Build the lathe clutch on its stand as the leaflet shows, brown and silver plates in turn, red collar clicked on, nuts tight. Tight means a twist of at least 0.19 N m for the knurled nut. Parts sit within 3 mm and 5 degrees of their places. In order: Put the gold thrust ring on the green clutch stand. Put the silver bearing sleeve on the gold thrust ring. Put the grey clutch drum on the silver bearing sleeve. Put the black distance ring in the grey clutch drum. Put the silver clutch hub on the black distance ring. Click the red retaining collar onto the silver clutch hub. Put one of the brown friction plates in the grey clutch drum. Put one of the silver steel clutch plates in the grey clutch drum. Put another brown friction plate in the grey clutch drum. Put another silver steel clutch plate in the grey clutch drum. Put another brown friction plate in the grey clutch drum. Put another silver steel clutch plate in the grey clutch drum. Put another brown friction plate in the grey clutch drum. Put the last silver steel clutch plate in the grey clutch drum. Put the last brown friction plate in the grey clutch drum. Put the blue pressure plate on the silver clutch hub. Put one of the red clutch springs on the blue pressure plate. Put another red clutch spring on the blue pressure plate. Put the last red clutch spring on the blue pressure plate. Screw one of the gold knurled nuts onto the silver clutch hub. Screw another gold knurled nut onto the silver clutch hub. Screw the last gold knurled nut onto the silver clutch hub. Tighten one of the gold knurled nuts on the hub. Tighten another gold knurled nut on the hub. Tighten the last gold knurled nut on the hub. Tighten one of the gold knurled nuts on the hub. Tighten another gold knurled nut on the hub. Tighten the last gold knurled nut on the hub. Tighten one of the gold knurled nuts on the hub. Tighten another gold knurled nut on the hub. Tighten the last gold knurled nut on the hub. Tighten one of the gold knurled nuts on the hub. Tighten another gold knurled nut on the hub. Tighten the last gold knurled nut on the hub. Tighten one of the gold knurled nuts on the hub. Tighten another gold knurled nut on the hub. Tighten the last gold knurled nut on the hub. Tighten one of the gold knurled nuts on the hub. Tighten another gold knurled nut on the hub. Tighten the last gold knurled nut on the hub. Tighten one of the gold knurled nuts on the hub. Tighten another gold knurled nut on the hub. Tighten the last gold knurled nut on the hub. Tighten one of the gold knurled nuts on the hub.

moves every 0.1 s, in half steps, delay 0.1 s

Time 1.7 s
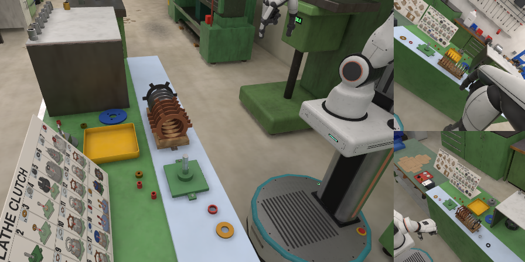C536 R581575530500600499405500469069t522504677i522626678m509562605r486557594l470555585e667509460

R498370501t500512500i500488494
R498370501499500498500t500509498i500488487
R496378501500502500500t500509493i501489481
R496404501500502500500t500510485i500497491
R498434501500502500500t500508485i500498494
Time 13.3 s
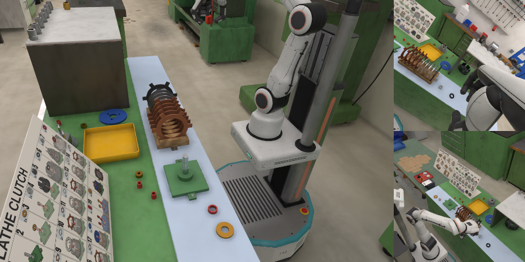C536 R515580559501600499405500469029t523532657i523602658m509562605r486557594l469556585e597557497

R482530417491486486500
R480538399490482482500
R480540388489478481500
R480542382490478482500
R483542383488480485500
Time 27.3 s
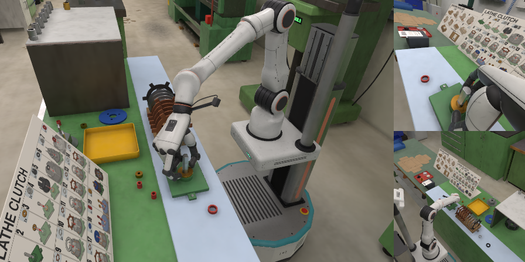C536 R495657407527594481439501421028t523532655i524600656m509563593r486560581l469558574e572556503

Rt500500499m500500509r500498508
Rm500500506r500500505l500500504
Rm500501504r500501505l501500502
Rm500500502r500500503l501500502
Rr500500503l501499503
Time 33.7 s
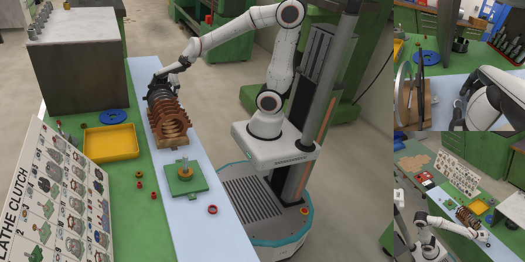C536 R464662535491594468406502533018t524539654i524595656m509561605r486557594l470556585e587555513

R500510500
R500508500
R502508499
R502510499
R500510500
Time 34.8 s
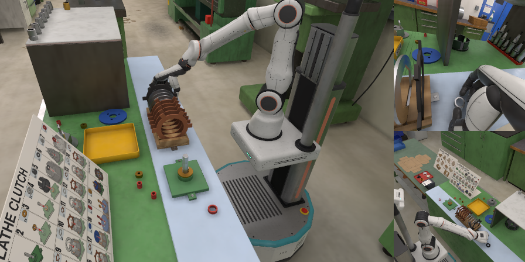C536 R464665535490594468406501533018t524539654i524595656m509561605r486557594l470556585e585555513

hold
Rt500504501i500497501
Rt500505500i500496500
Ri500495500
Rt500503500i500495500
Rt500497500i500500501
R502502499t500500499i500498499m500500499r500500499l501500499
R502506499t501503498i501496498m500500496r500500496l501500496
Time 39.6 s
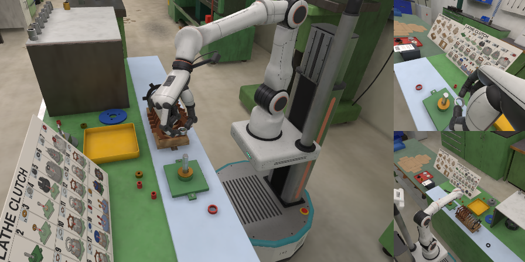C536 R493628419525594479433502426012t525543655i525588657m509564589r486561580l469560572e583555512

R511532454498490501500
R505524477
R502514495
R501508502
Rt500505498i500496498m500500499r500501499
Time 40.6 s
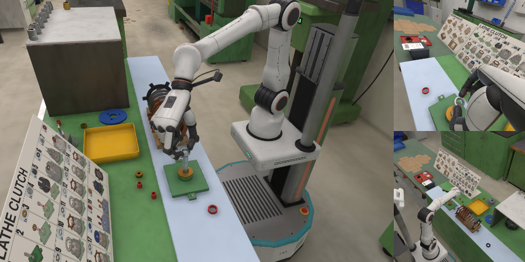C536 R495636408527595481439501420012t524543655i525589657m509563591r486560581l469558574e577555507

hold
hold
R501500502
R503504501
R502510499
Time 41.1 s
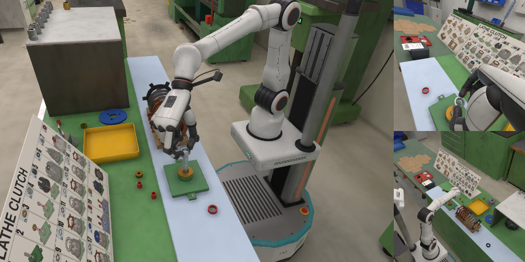C536 R495636408527595481439501421012t524543655i525589657m509563593r486559583l469558575e577555507

R502510499
R501510502
R501506502
R501504502
hold
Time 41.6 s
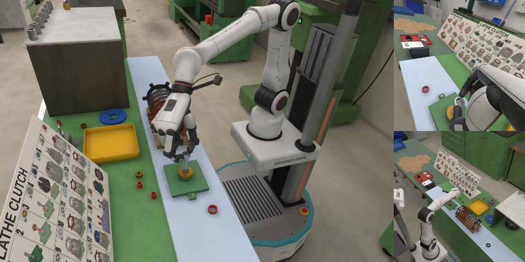C536 R495639408527595481439501421012t524543655i525589657m509563593r486559583l469558575e576555506

R499500503
R500500500
R502500499
R504500501
R504498505
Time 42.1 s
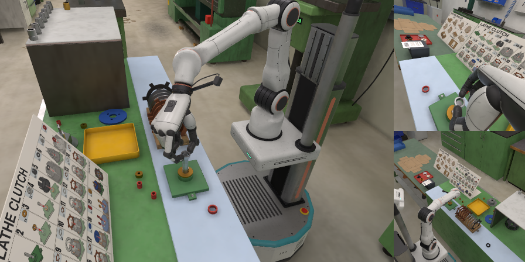C536 R495640407527595481439501421012t524542655i525589657m509563593r486559583l469558575e576555506

R500500506
R497500503
hold
R497498499
R500504500
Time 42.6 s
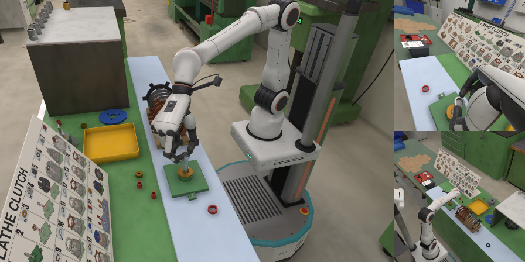C536 R495640408527595481439501420012t524542655i525589657m509563593r486559583l469558575e576555506

R503512501
R503528501t500505498
R501540502t500504499
R501548502
R501548502
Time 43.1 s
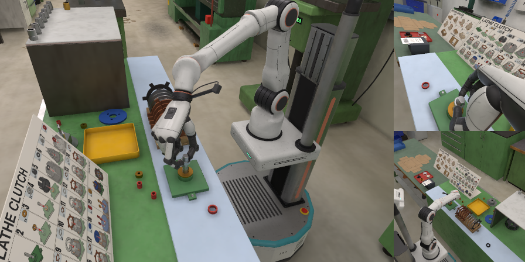C536 R495647408527595481439501420012t524542655i525588657m509563593r486559583l469558575e575556505

R501538502498500501500t501505498m500500499
R501528502t501506498i501496498m500501498r499501498l500500499
R501516502m500501497l500501498
Rt500505498r500501497
Rt500504499i500498499r500500499
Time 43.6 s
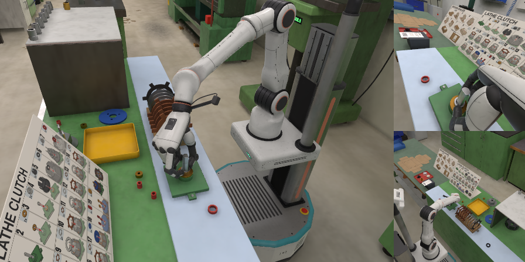C536 R495656408527594481440501420012t524542655i525588656m509564591r485560581l469559574e572556503

Rm500499502r500500501l501499501
Rt500503499
Rt500501500i500499500m500500501r500501500l500500501
Rt500499500i501500500m500501498r500500499l500501499
Rt500499500i500501500m500501498l500501499
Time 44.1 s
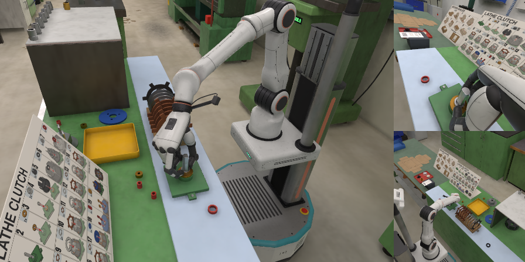C536 R495656408527594480439501420013t524542655i525589657m509563592r486561581l469559574e572556503

Rt500498500i500502500
Rt500498500i499503500
Rt500497500
Ri500503500m500499502r500500501l500499501
Rt500500499m500499507r500498506l501498505
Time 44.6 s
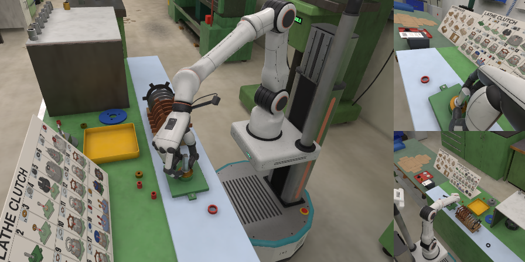C536 R495656407527594480439501420018t524539655i524592657m509564590r486560581l468559573e572556503

Rt500501500m500498510r500498505l500499505
Rm500499510r500499503l501498506
Rm500500507r500497505l500500504
Rm500500504l501500502
Rm500500503r500498504l501500502
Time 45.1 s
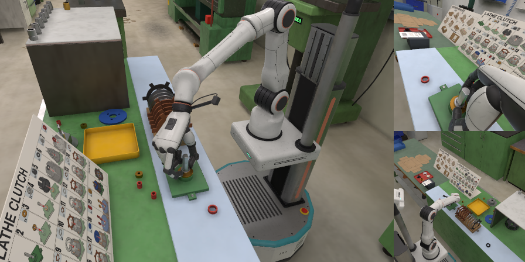C536 R495656407527594480439501420018t524539655i525594657m509562603r486556589l469557581e572556503

Rr500500503l501500502
Rr500501502
R501494502r500501502l500499502
R501486502r500501502
R501468502
R501454502l501499501
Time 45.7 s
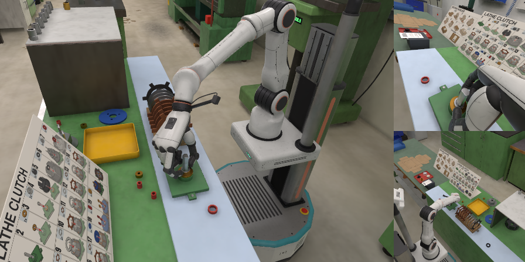C536 R495654407527594480439500420017t524539655i525594657m509562605r486556593l469556584e572556504

R501446502
R501446502
R501456502
R501470502
R503484501
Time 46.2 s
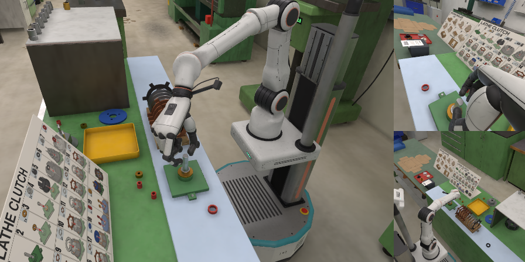C536 R495642408526594480439500421017t524539655i525594657m509562605r486557594l470555585e576555506

hold
R501498502
hold
Ri499500500
Rt500496505i499506507m499500506
Rt500482517i498522519m498505529
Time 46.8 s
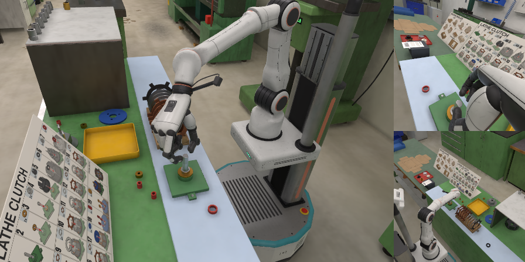C536 R495640408527594481439501420018t524539655i524594657m509562606r486557594l470555585e576555506

Rt501465521i505541520m498535559
Rt499458514i508543510m499567560
Rt498465503i508527500m502578537
Rt497481498i505508499m502545511
Rt498492498i503503499m502524501
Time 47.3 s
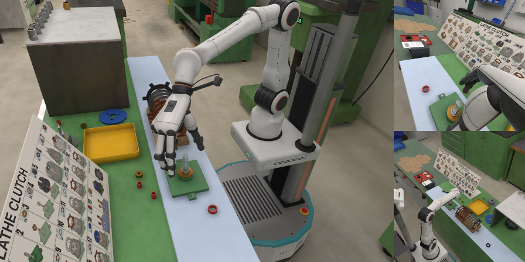C536 R495640408527594481440501420131t523489676i531646677m508636678r486557594l470555585e576555506

hold
hold
hold
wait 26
R496488518499502498500
R492476539499506496500
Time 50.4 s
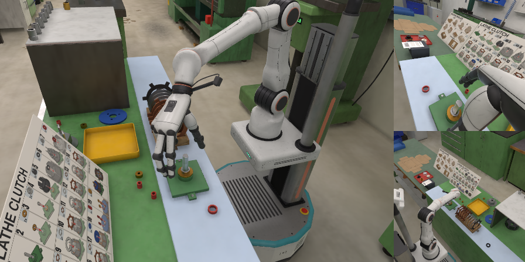C536 R495640408527594481439501420136t521485675i533648677m509649678r486557594l470555585e576555506

R486458568498510494500
R481446593497514492500
R478438609495516491500
R478438613495516491500
R474444619497514491500
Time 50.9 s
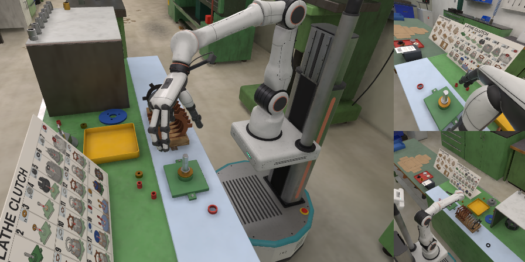C536 R491628427529592474431501428136t521485675i534648677m509649678r486557594l470555585e585555512

R472450622497514492500
R472462622495516493500
R470470627494516496500
R467480630494516496500
R468488628496516495500
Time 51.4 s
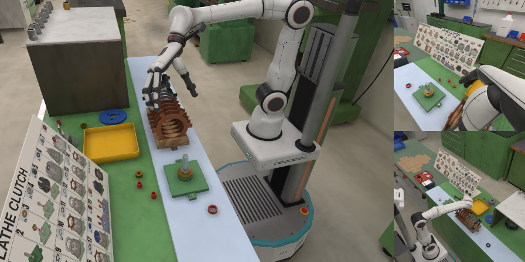C536 R484616460528588463420500440136t521484675i534648677m509649678r486557594l470555585e591555513

R466496628496516495500
R464502627494516496500
R462508628495518498500
R461512626496518499500
R457518627494520500500
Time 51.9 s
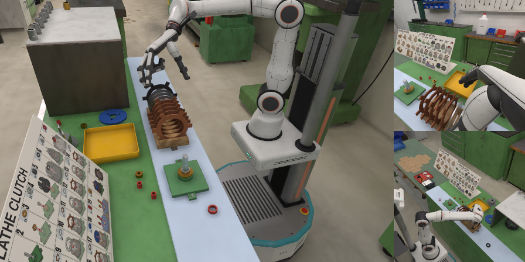C536 R474614494523585452411498454136t521484675i534648677m509649678r486557594l470555585e584555514

R451522623494522500500
R445528616494522500500
R438532608494524502500
R430538596495524504500
R418542586496526506500
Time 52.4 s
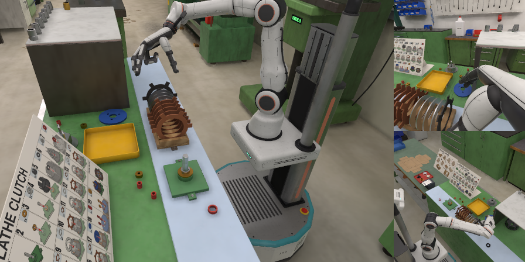C536 R459620526511580442404495474136t521484675i534648677m509649678r486557594l470555585e569557524

R406546571496524506500
R396546555496522506500
R391546540496522506500
R387546529498522507500
R382544520498520507500
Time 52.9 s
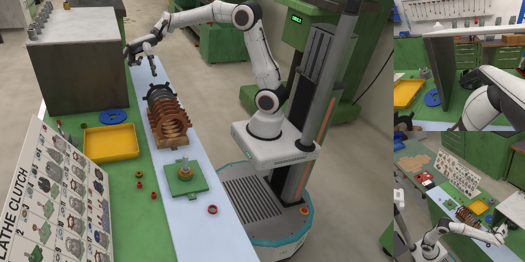C536 R431632544497577436401491494136t521484675i534648677m509649678r486557594l470555585e549566537

R378542515498520507500
R377540511499522504500
R377536505499522504500
R375530501501522504500
R381526499501522504500
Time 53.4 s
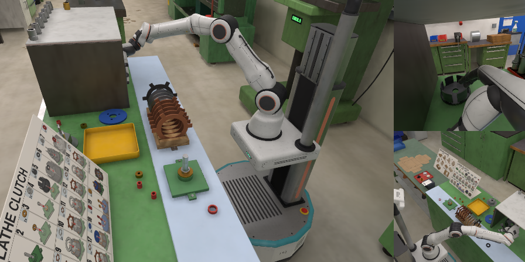C536 R397643549486575435401490510136t521484675i534648677m509649678r486557594l470555585e529583543

R398520487501520504500
R420518477503516503500
R451510475503510503500
R478504478
R492500488
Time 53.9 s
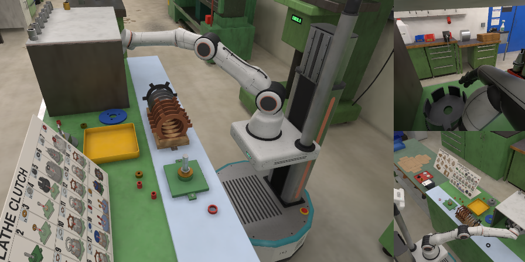C536 R373649546479576438403491522136t521484675i534648677m509649678r486557594l470555585e514600543

hold
hold
hold
hold
hold
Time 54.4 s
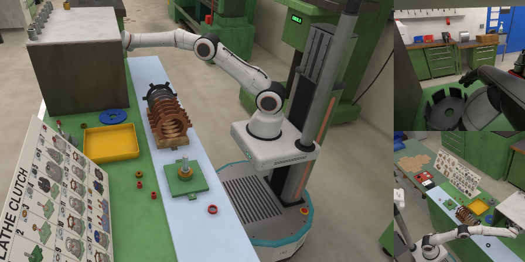C536 R371650544477576439403489523136t521484675i534648677m509649678r486557594l470555585e514599542

R503496497
hold
R503498497
hold
hold
hold
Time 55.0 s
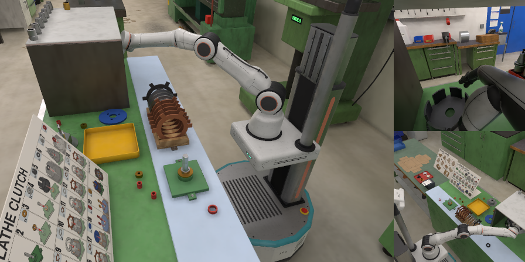C536 R371650544477576439403489523136t521484675i534648677m509649678r486557594l470555585e515599541

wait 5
R502498495
R502500487
R500502475
R498506469
R498506471
R498502477
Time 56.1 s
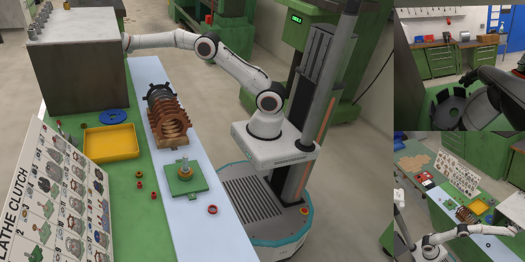C536 R371651540477576439403489523136t521484675i534648677m509649678r486557594l470555585e515597539

R500498487
hold
hold
Rr500501500
hold
hold
hold
Rr499500500
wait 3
Rt500510501i500492501m500495500
Ri500491501
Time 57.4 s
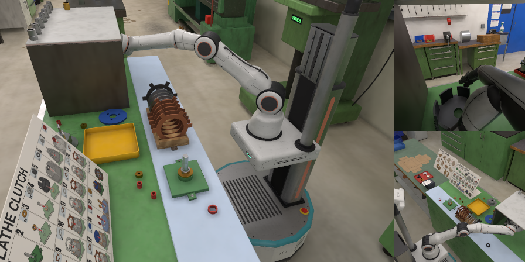C536 R370651537477576439403489523136t521485675i534648677m509649678r485557594l470555585e515597538

Rt500509501i500493501m500495500
Rt500502501i500494500m500495500
Rt500501501i500499500m500495500
Rm500495500
Rt500507502i500496501m500498501
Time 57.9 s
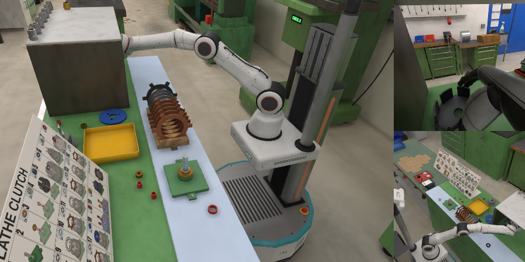C536 R370651537477576439403489523129t521490676i534639678m509641678r485557594l470555585e515597538

Rt500522503i499488502m500492501r500500497l500501497
Rt501536503i499482502m500485500r501500496l501500496
Rt501542502i498479502m500481500r501500496l501501496
Rm500480500r500500496l501501496
Ri497486501r500500496l501501496
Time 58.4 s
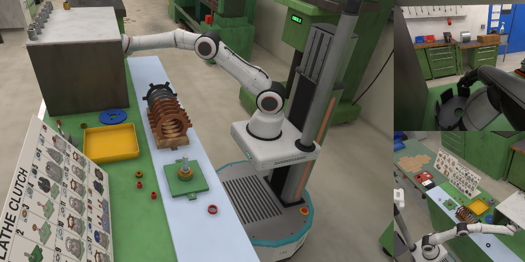C536 R370651537476576439403488523120t520495677i535630679m508641678r486557590l470556581e515596538

Rt503539501i497492500m501477499r500501496
Rr500501496l500501497
hold
R502498499500500500500i497492501r499501496l500501497
hold
Rr500501497l500501497
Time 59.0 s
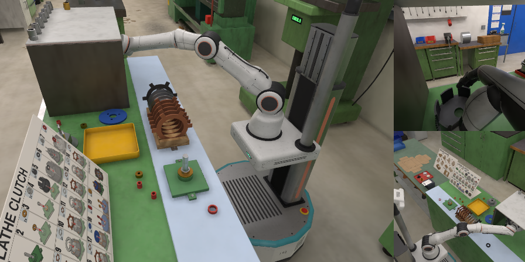C536 R370651537476575439403487523118t521496677i535628679m507642678r486558583l470558575e515596538

hold
Rt501527502i498494500m502483500r500501499
R500498500501502497500t500508501i499498500m501495500r500500501l500500501
R500500500501502496500t500499500i500501500m500501500
Rt500499500i500502500m500502500
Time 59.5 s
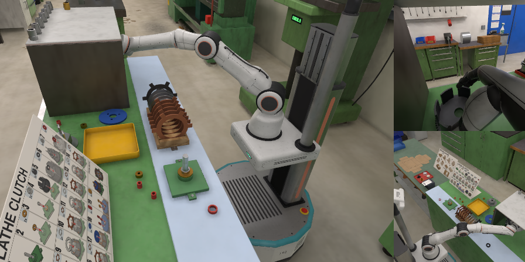C536 R370651537476575439403488523120t521494677i535628679m508642678r486559581l469559573e515596538

Rt501499500i499504500m500502500l501499501
Rt501499501i499505500m500502500
Rt501496500i499513500m500504500r500499502l501499502
Rt500493499i498517499m501504500r499500505l501498505
Rt500494498i497515497r500499505l500499505
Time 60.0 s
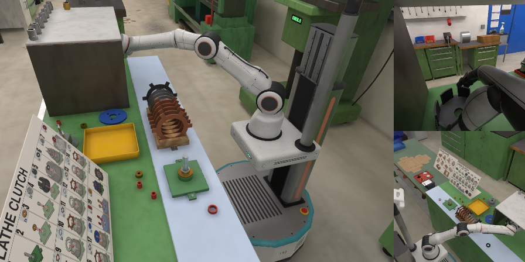C536 R370651537476576439403488523133t522488676i536638680m508647678r486558583l469557575e515597538

Ri497511496r500499504l500499503
Rt500499500i500504499r500500505l500500502
Rr500500506l501500502
Ri501498501r500500507l501500502
Rr500500508l500500502
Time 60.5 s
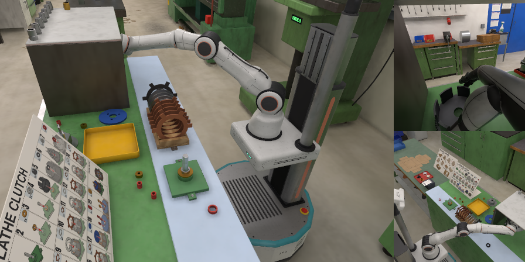C536 R370651537477576439403489524136t521484675i534650677m508648678r486557592l469556581e515597538

Rl500500503
Rr499501504
hold
Rl501499501
hold
Rr500500499
R497500499499500503500
R495500498r500500498
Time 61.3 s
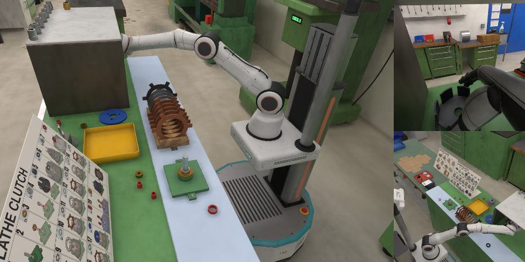C536 R370651537477576439403489524136t521484675i534649677m508648678r485557598l470555585e515597538

Rr501500498
Rr501500497
Rr500500497
Rr500500497
Rt500502501i500494501m501497499r500500499
Ri500492501m501496500
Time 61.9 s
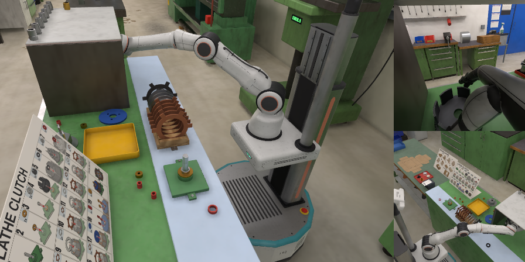C536 R369651537476576439404488523136t521484675i534649677m508648678r486557594l470555585e514597538

Ri500493501m500496500
Rt500499500i500495500m500495500
Ri500495500
Ri500496500m500495500
Ri500501500m500495500
Ri500501500m500495500
Rt500512503i500496500m500497500l500500499
Rt500526505i499488501m500490500r500500497l500501497
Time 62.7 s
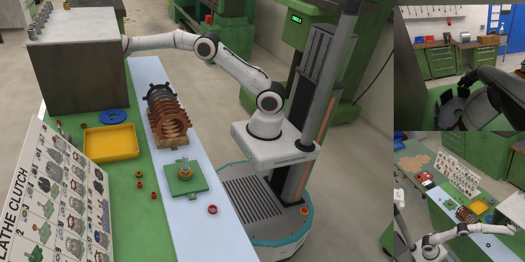C536 R369651537476576439404488524133t521484675i534638678m509639678r486557593l470555585e514597538

Rt501539505i499482502m500482500r500500496l501501496
R502500499t501540505i498481502m500480500r500500496l501501496
Rt501540503i498481501m500478499r500500496l501501496
Rt502538503i497487501m500475499r500500496l501501497
Ri497491500m501473498r500501496l500501497
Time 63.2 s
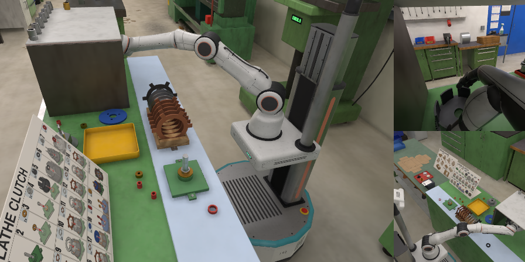C536 R369651537475575439404487524119t521493677i535627679m508641678r486557589l470557579e514597538

Rr500501496l500501497
hold
Rr499501496l500501497
R502498499
R502496499
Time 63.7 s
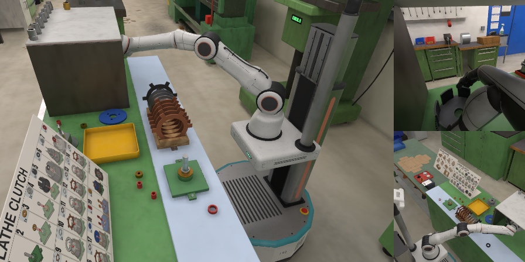C536 R369651537475575439404487523119t521494677i535627679m508641678r486559582l469558574e514597538

R502492499t501536503r500502498l500501498
R502490499
R502486499
R502484499
R502480499
R502478499
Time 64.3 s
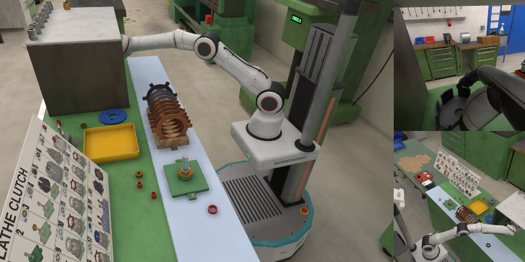C536 R369651537475575439404487524119t519494677i535627679m508641678r486560580l469560572e514597538

Rt505535503r499501499
hold
R504480501
hold
hold
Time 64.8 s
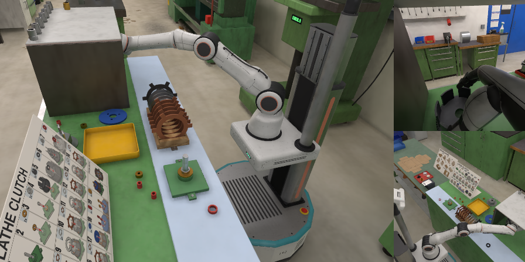C536 R369650536476575439404489524119t519494677i534627679m507641678r485561579l469560572e514597538

R505482502
R510482503
R518480504t503538503i499488501m502478499
R530482507
R544474512
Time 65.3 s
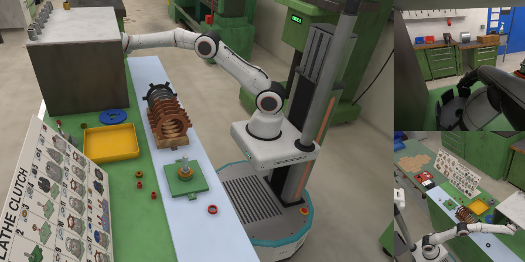C536 R371649537476575439404488524119t519494677i533627679m507641678r485561579l469560572e516595538

R556474515
R567478515
R573488515
R575490516
R575488516
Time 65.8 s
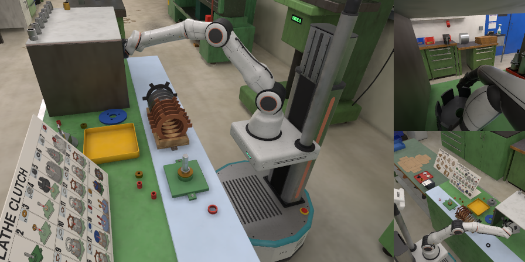C536 R386647540475575439404488525119t517495677i533628679m507642678r485561579l469560572e527581537

R577488516
R570488514
R543490508
hold
hold
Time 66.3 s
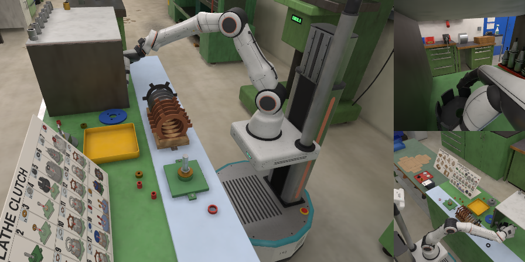C536 R403646544474575439404487525119t517495677i533627680m506642678r485561579l469560572e539572536

hold
R534488507
R568488514
R584486515
R580486510
